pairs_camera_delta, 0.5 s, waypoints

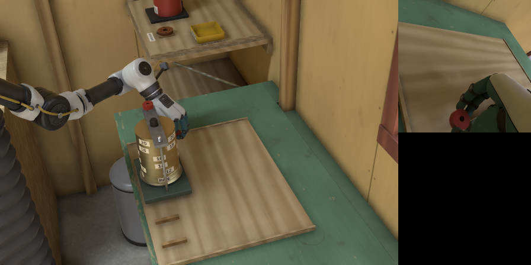R -71 0 1606, 7 79 60, 83 29 -47, 22, tips 15 27 124, 24 65 125, 6 63 125, -10 40 61, -21 40 54. Base. Camera 1820, -7 -80 -60

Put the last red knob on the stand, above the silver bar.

position x=+6 y=-50 z=-69 rotation rx=-1.3 ry=-14.3 rz=-11.0 grip=-15 thumb thumb_x=+1 thumb_y=+15 thumb_z=-4 index index_x=-1 index_y=-8 index_z=-2 middle middle_x=+0 middle_y=-8 middle_z=-3 ring ring_x=+0 ring_y=+2 ring_z=-4 little little_x=+0 little_y=+1 little_z=-4 | base forward=+0 left=+0 turn_left=+0.0
